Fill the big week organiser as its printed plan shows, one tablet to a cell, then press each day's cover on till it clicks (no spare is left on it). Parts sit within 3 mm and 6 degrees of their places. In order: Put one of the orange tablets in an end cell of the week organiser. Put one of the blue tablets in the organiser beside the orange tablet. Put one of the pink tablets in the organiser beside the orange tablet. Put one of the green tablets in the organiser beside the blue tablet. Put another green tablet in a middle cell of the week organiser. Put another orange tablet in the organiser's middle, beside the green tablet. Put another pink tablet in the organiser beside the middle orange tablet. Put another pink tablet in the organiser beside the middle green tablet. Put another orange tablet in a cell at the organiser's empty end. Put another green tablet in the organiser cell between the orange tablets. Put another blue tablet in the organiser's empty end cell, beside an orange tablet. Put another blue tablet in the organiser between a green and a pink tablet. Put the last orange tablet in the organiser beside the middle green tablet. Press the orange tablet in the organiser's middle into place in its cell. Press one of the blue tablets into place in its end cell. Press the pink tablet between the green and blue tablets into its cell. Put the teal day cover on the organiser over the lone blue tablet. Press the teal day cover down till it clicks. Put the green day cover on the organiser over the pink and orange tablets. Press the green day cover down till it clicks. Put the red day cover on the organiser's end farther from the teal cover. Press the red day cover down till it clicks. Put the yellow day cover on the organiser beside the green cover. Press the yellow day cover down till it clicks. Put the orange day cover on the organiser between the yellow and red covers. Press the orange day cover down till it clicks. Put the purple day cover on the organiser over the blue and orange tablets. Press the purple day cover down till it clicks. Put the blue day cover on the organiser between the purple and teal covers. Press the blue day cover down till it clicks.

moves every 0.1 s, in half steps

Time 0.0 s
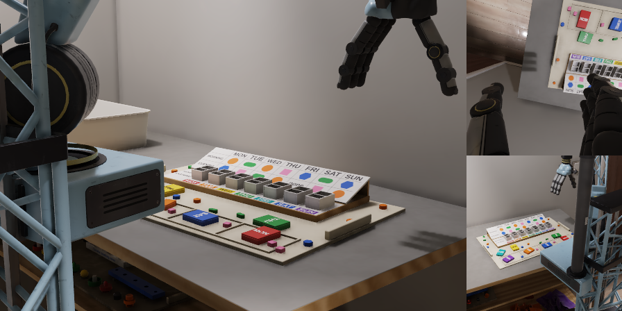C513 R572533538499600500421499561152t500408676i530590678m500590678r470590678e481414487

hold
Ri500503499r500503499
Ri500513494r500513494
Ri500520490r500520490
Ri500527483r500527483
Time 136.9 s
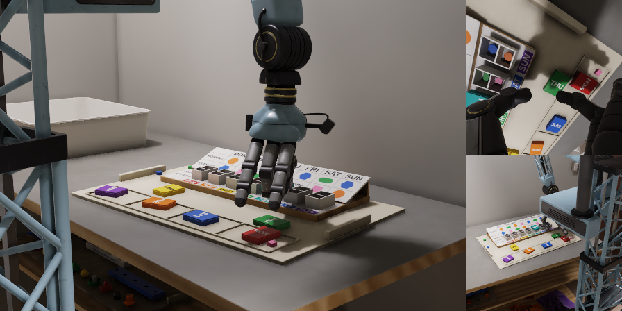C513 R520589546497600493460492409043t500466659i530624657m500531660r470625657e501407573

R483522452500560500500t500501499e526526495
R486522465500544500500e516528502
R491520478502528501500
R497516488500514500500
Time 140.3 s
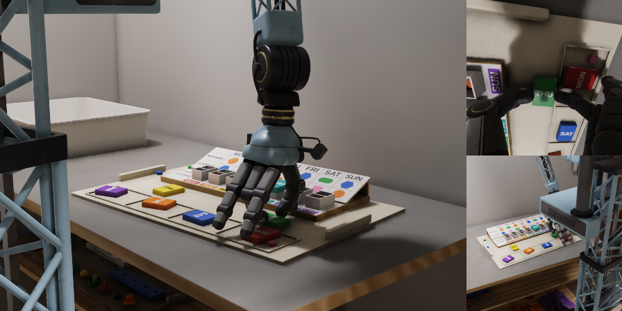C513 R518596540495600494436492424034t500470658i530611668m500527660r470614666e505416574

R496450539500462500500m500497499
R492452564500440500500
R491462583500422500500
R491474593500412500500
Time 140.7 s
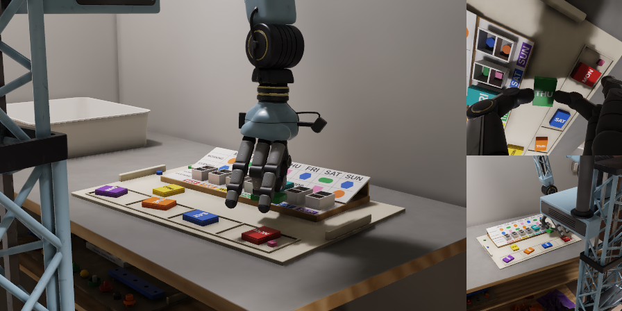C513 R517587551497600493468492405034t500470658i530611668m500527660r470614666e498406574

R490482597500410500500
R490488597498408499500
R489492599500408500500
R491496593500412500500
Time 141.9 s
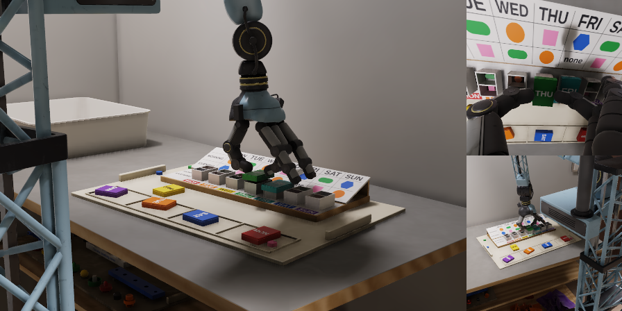C513 R513587587506600495577492437034t500470658i530610668m500527660r470614666e476407587

R499500502501500498500
hold
hold
hold
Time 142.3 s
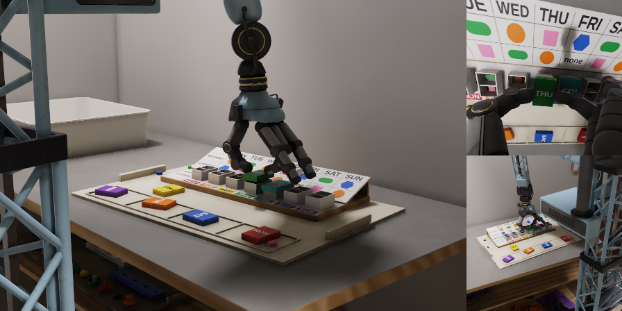C513 R513587588506600495577492437034t500470658i530610668m500527660r470614666e477407586

hold
R501500498
R501502498
R501508498
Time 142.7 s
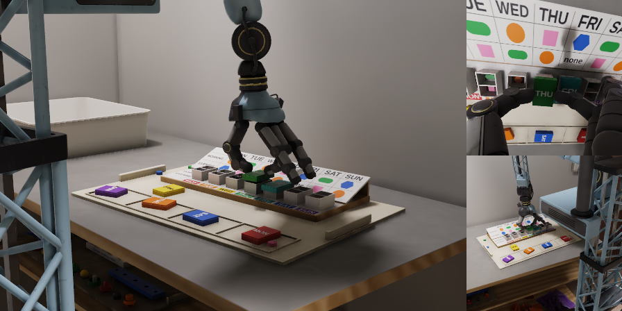C513 R513588588506600495577492437034t500470658i530610668m500527660r470614666e477407586

R500514500500498500500
R500514500
R500508500
Rt500501500m500499500
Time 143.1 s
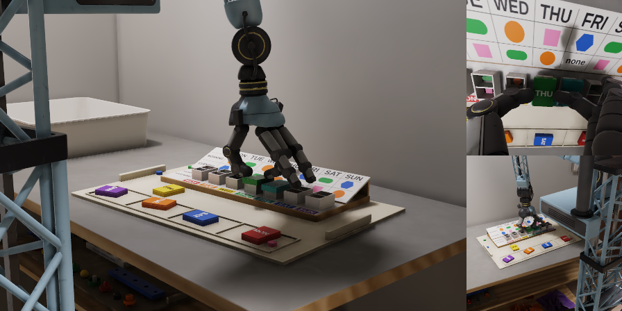C513 R513590588506600495578492437034t500470658i530610668m500527660r470614666e478409586

Rt500499500m500501500
hold
Rt500498500m500502500
R500500500t500497500i500506496m500504500r500505496
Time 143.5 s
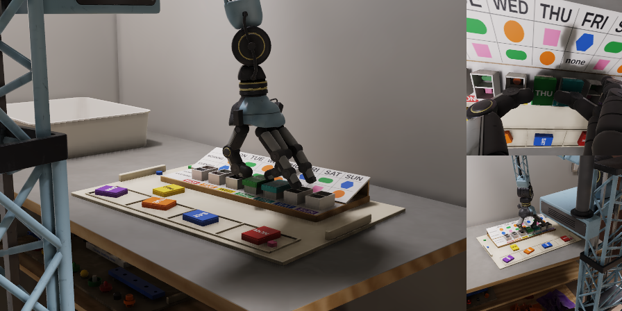C513 R513590588506600495578492437036t500469658i530610668m500528660r470614666e479409586

Ri500510493r500507494
Ri500511492r500508493
Ri500508494r500506495
Ri500504496
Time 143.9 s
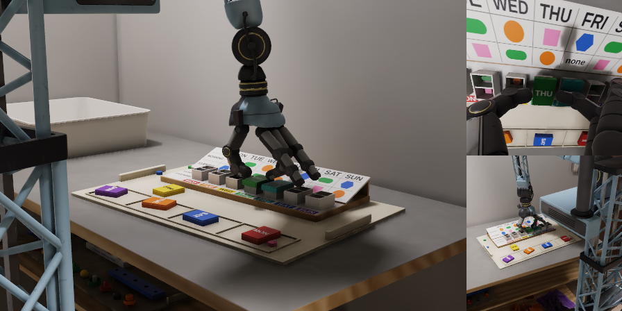C513 R513590588506600495578492437041t500467658i530623659m500531660r470622659e479409586

Ri500502498r500502498
Ri500503497r500501499
Ri500503497
Ri500505496
R500496500
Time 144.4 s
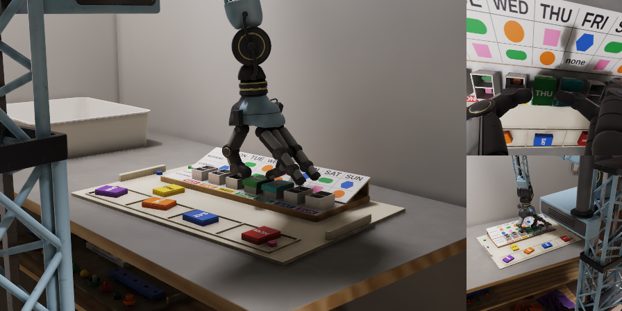C513 R513590588506600495578492437041t500467658i530622660m500531660r470625657e479409586

R500486500i500503497
R506482495498500499500
R520486483497500498500
R531494475495500496500
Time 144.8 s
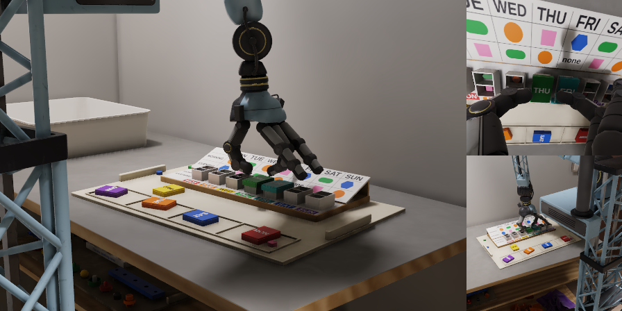C513 R514588587507600495578492438041t500467658i530624657m500531660r470625657e477407586

R532500474496500495500
R523506482
R511512488
R505520496498500499500
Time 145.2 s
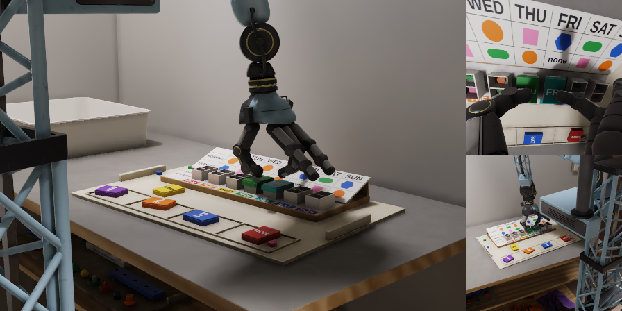C513 R519588583509599493577488438041t500467658i530624657m500531660r470625657e479408586

R501526498
R500532500
R502538497
R505538496
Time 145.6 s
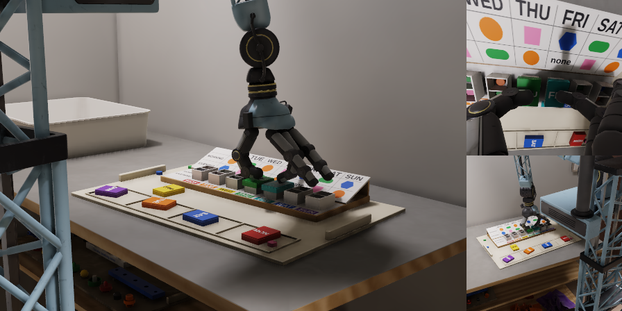C513 R519591583508599494578490438039t500470652i530624657m500531660r470625657e482410585

Rt500496506
Rt500496508
Rt500495509
Rt500495510m500500502
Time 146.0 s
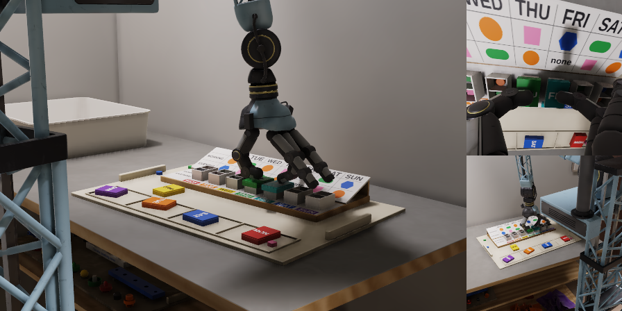C513 R519591583507600495578491438039t500469652i530624657m500531658r470625657e485410584

Rt500494511m500500503
Rt500494512
R506530495t500493512
R506508495t500492513m500500503
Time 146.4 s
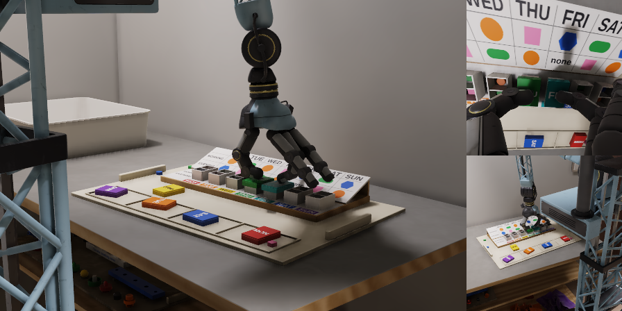C513 R519590583507600495578491438038t500470654i530624657m500531660r470625657e485410584

R506486492t500491513e444498525
R502478481495502494500t500491511m500499500
R496478472495504496500t500493506m500500498
R492486454m500500498
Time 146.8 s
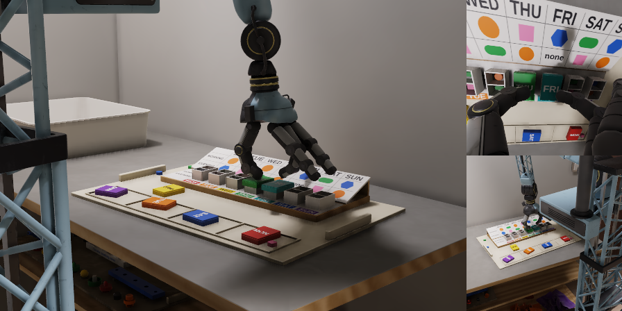C513 R519586580508599493577489437046t500461666i530624657m500531661r470625657e481406584

R493494445498502499500t500502495
R494500438500502500500t500505492
R495502439502504501500t500506492
R494504441
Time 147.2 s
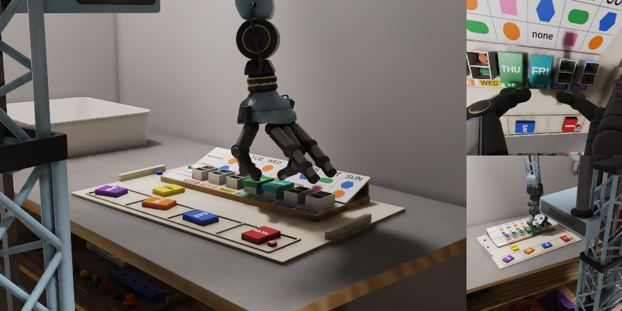C513 R518586569509599493576489436043t500465660i530624657m500531660r470625657e496402573

R493508440502504501500e589500431
R494508441e574504441
R493508442500504503500e567508443
R491512426500504503500e573514435
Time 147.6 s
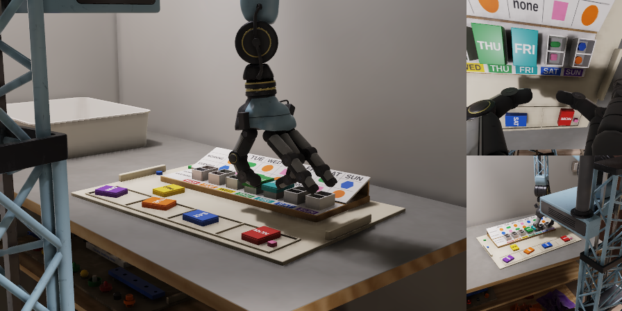C513 R517587558508599493575489434041t500467658i530624657m500531660r470625657e512402560

R489518404502506501500e581522425
R488520389502506501500e587530417
R486520388503506502500e589534407
R486522398503506502500e583536405
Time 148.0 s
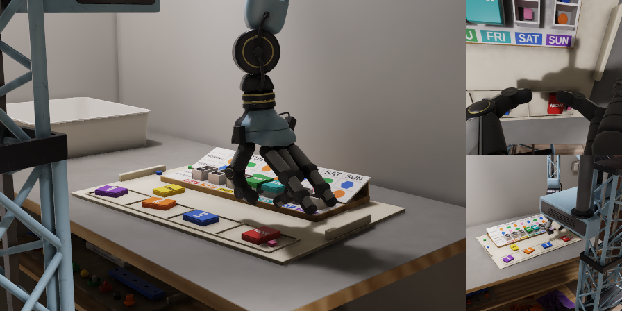C513 R514590537507600494572491431041t500467658i530624657m500531660r470625657e529407545

R489520417502506501500e566532417
R493514440
R496510465
R498506483
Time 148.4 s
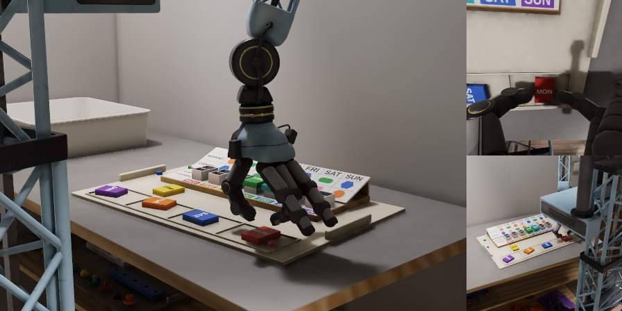C513 R512594524506600494570492429041t500467658i530624657m500531660r470625657e539413531

R499504494
hold
hold
hold
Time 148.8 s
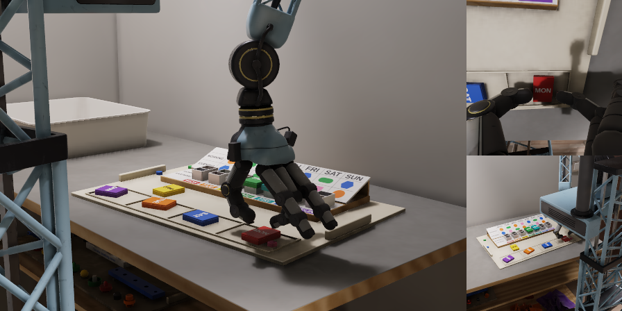C513 R512594523506600494570492429041t500467658i530624657m500531660r470625657e539413531

hold
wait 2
R498512499500502500500
R497522498500504500500
R497524498
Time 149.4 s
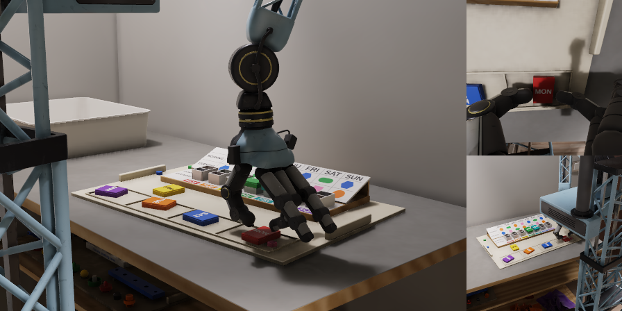C513 R512596523506600494569492428041t500467658i530624657m500531660r470625657e540416531

R500516500
hold
hold
R500500500
Rt500498500m500497500
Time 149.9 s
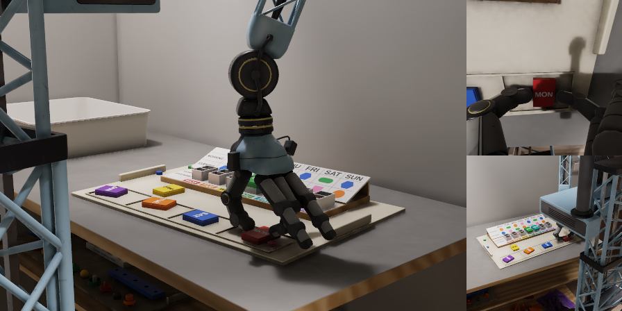C513 R512598523506600494569492428041t500467658i530624657m500531660r470625657e541418531

Rt500500499m500495500
Rt500503500m500495500
Rt500507500m500495500
Rt500505500m500495500
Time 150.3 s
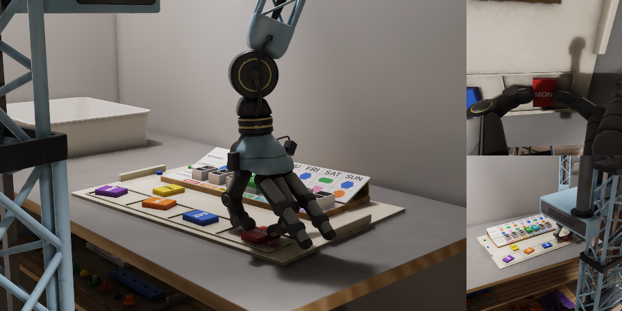C513 R512598523506600494569492428034t500469658i530624657m500526660r470625657e541418531

Rt500499500m500499500
Rt500500499i500497503m500497498r500497503
Ri500493506r500493506
Rt500502500i500493506m500496499r500493506
Rt500502500i500495504
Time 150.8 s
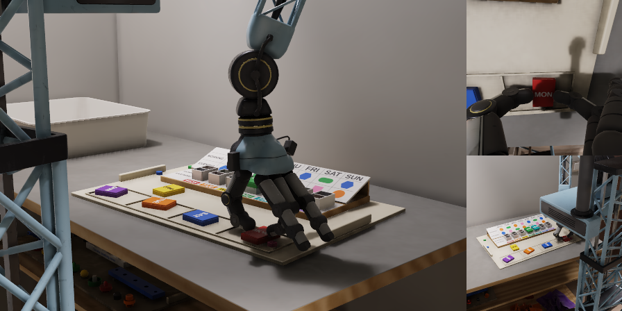C513 R512598523506600494569492428034t500469657i530619662m500526660r470619662e541418531

Ri500495504r500495503
Rr500496503
Ri500496502r500495503
R500500500i500498501r500496503
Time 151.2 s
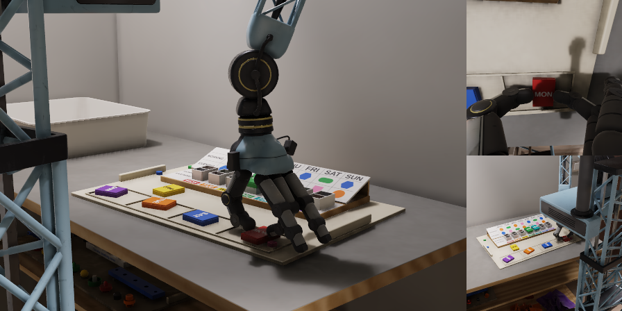C513 R512598523506600494569492428033t500469658i530614666m500526660r470614665e541418531

R498490506i500498501
R496480512i500498502
R490472530
R484472548
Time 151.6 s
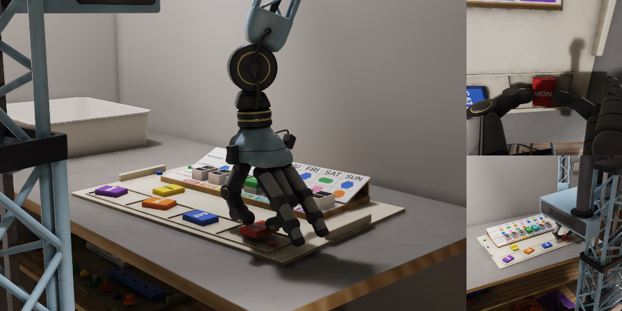C513 R511595525506600494569492428033t500469658i530612667m500525660r470611668e539414533

R477472570
R472472588500498500500i500501499
R468476603
R466480612499498502500e418470586
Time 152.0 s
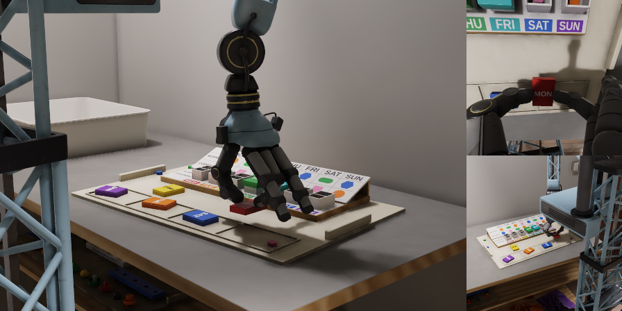C513 R506589542506600494569492429033t500469658i530611667m500525660r470611668e526407548

R464484615499498502500i500499500e429476569
R464486615502496501500e439482555
R467488608e443488550
R468490603e452492541
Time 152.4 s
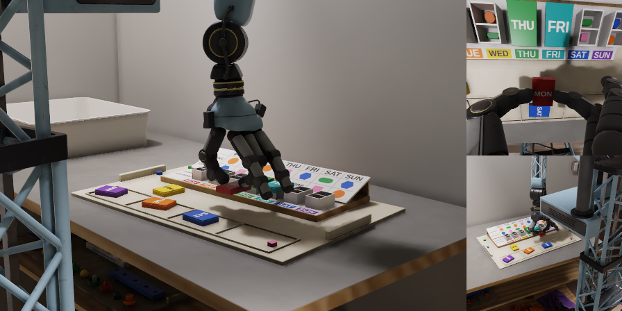C513 R499587564505600495571492430033t500469658i530610668m500525660r470611668e512403561

R469490599500498500500e455496537
R470492597e463500530
R470492600e485508516
R468494606500498500500e504520508
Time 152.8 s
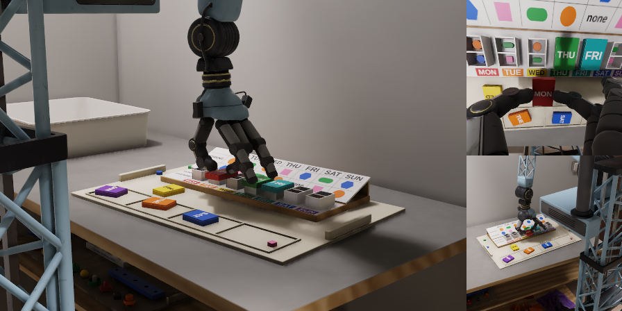C513 R493585584506600494572492431033t500469658i530610668m500525660r470611668e505403568

R466496612
R468500611502498501500
R466502602
R475506581
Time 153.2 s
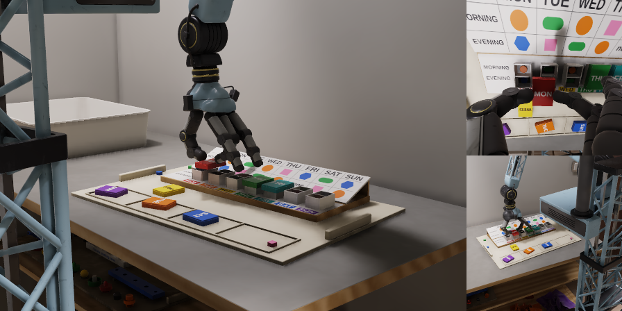C513 R486585606506600494573492432033t500469658i530610667m500525660r470611668e506409570

R481510558
R491512536
R495510516500498500500
hold
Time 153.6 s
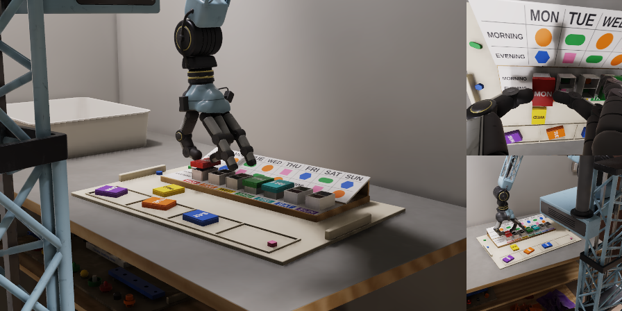C513 R484587615506600494573492432033t500469658i530610668m500525660r470611668e506414573

R499502502
R500500500
hold
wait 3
R500502500
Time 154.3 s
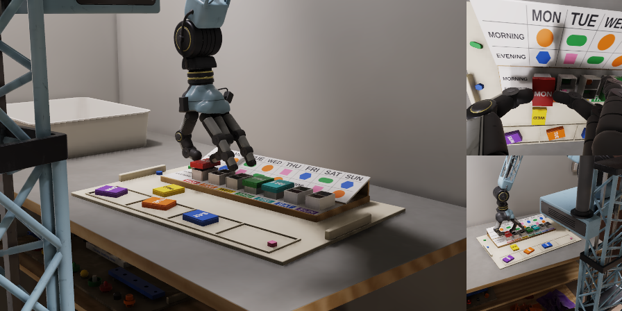C513 R484587615506600495573492432033t500469658i530610668m500525660r470611668e505414573

R500504500
R500510500
R500514500
R500512500
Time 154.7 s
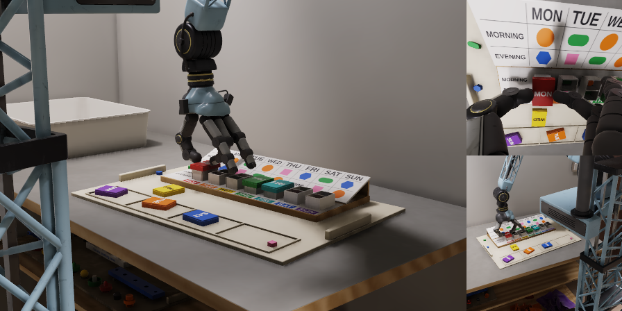C513 R484589615505600495573492432033t500469658i530610668m500525660r470611668e505416574

R500508500m500498499
Rt500501500m500499500
Rt500499500m500501500
hold
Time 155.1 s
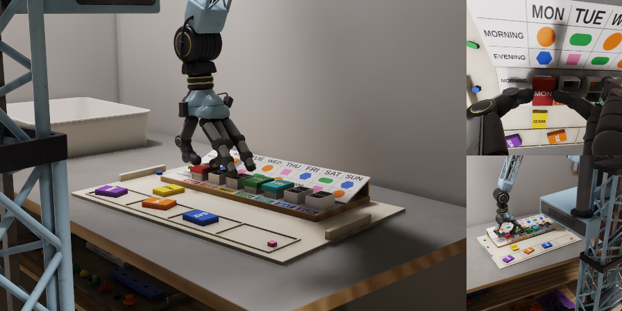C513 R484590615505600494573492432033t500469658i530610668m500525661r470611668e505417574

Rt500498500m500502500
Rt500496500i500507495m500506500r500507495
Rt500498500i500510493r500510493
Ri500510493r500510492
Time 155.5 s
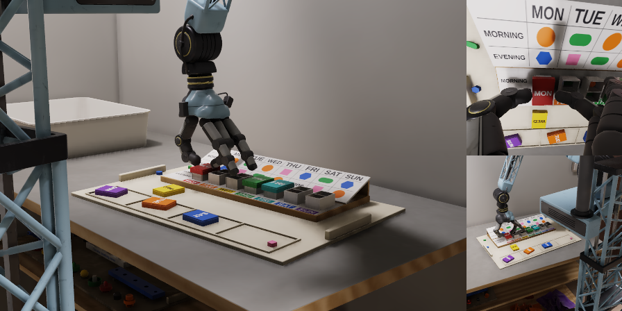C513 R484590615506600495573492432041t500466658i530616664m500530661r470617664e505417574

Ri500507494m500501499r500507494
Ri500505496
Rr500503497
hold
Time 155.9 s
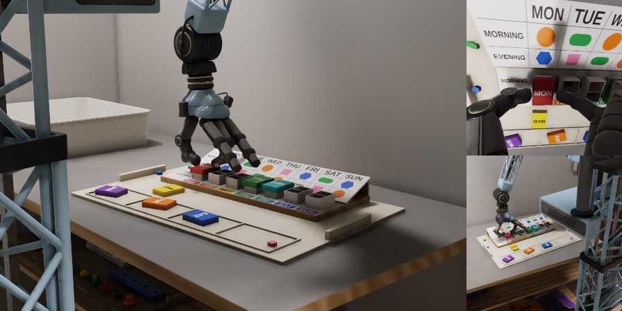C513 R484590615506600495573492432042t500466658i530625657m500531660r470623658e505417574

hold
R500490500
R501484498
R513482490498500499500
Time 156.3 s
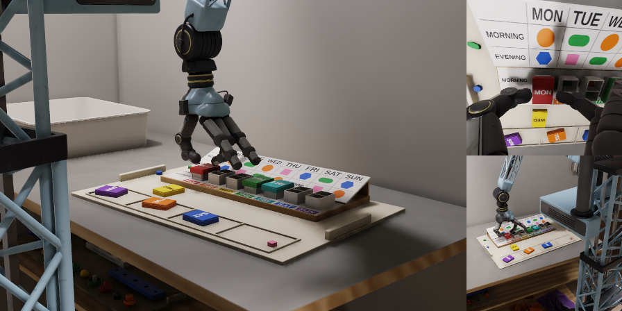C513 R484589615506600495573492432042t500466658i530625657m500531660r470624657e505415574

R522492477495500496500
R528498473496500495500
R524504475496500495500
R515508486
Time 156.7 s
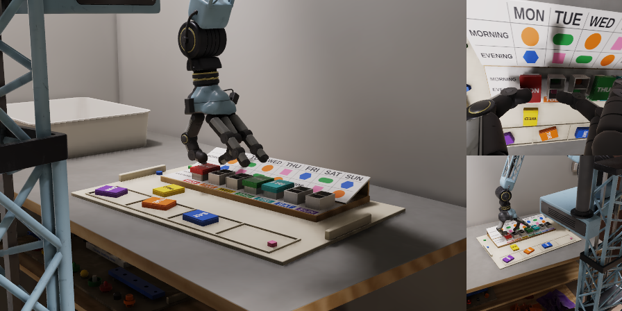C513 R489587610508599492573489432042t500466658i530625657m500531660r470624657e506414572

R508514493
R503522500
R500530500e494522515
R501536498e491528518
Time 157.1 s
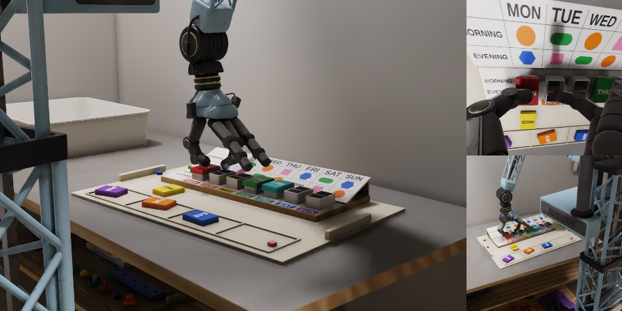C513 R489590610509599492573489433040t500468656i530625657m500531660r470624657e506416573

R504540495
R505536494t500496506
Rt500495508
Rt500494510
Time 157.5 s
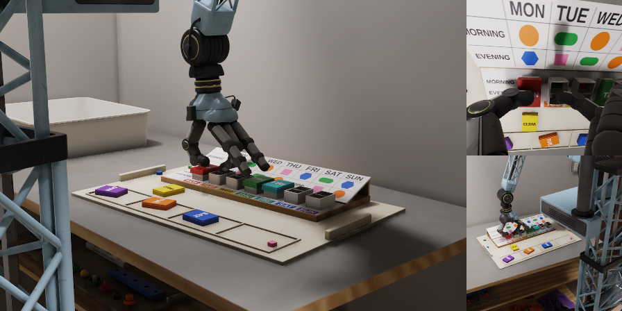C513 R489591611506600495573492432037t500471651i530625657m500531660r470624657e507416573

R506532492492502494500t500493511
Rt500492512
Rt500490513
Rt500489513
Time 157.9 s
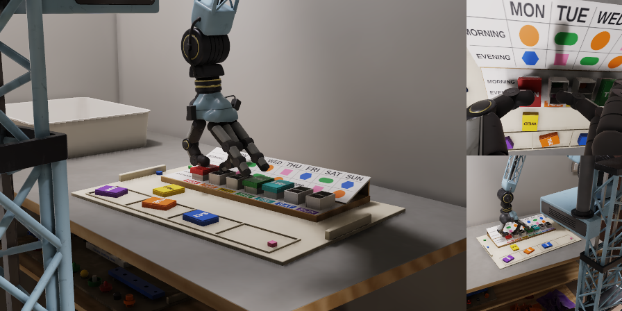C513 R488591611506600495573493432036t500472652i530625657m500531660r470624657e507416573

R507518490t500488514
R507494490t500486514
R500478490t500486513
R487474488t500488509
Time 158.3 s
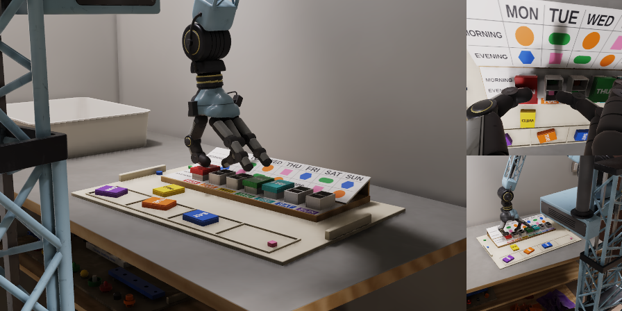C513 R490589610507600494573491432041t500467661i530625657m500531660r470624657e507413571

R462480481497502498500
R436496465500504500500t500501497
R417514454502504501500t500507492
R410526450502504501500t500508492e422496551
